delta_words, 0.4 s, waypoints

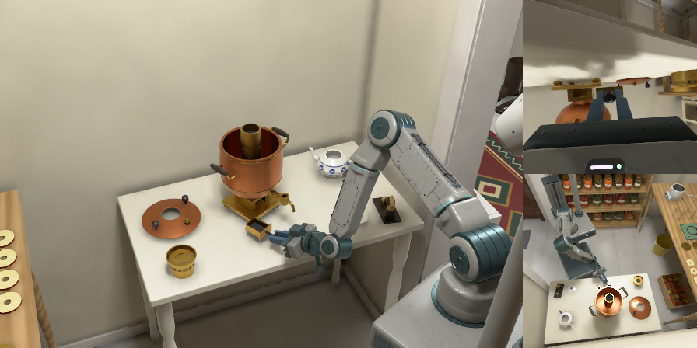R 39 1308 1343, -72 39 58, -63 0 -78, 18. Base. Camera 1356, 0 62 78, 100 0 0

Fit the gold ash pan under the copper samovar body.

R right 29 up 11 away 28 cw 3 close 9 B500500500
